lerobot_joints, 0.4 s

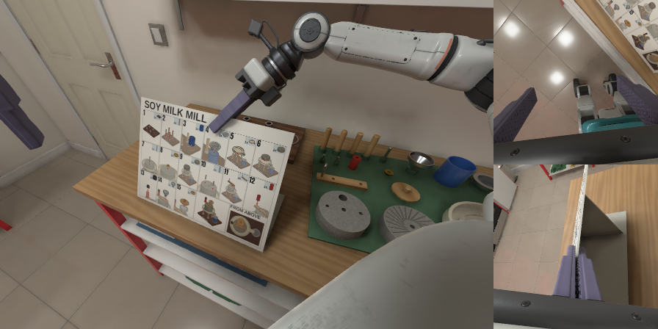R joints 111 64 -103 101 126 -54 3, 523 -180 246, 30 67 -68, 51 -72 -47, 3. L joints 146 27 -116 86 -42 98 -129, 416 144 373, 0 0 -100, 0 -100 0, 128. Torso joints 401. Base. Head -30 43. Camera 142 -42 496, 63 -37 -68, -50 -87 0
{"right_j1.pos": 111.3, "right_j2.pos": 64.4, "right_j3.pos": -103.2, "right_j4.pos": 101.3, "right_j5.pos": 126.3, "right_j6.pos": -54.3, "right_j7.pos": 3.5, "right_grip.pos": 2, "left_j1.pos": 145.7, "left_j2.pos": 26.6, "left_j3.pos": -116.4, "left_j4.pos": 85.7, "left_j5.pos": -42.5, "left_j6.pos": 97.8, "left_j7.pos": -129.4, "left_grip.pos": 100, "t1.pos": 401.4, "forward.pos": 0.0, "left.pos": 0.0, "turn_left.pos": 0.0, "pan.pos": -30.1, "tilt.pos": 43.1}

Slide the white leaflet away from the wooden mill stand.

{"right_j1.pos": 111.4, "right_j2.pos": 64.7, "right_j3.pos": -103.6, "right_j4.pos": 102.6, "right_j5.pos": 125.0, "right_j6.pos": -53.5, "right_j7.pos": 5.3, "right_grip.pos": 0, "left_j1.pos": 145.7, "left_j2.pos": 26.5, "left_j3.pos": -116.4, "left_j4.pos": 85.7, "left_j5.pos": -42.5, "left_j6.pos": 97.8, "left_j7.pos": -129.4, "left_grip.pos": 100, "t1.pos": 401.4, "forward.pos": 0.0, "left.pos": 0.0, "turn_left.pos": 0.0, "pan.pos": -30.1, "tilt.pos": 43.1}
